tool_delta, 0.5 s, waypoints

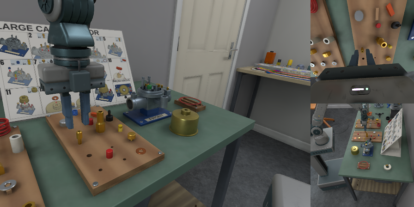R -155 187 353, 0 100 0, 76 0 66, 22. Camera 243, 3 36 93, 100 -7 0

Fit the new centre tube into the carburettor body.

R501499523500500500500
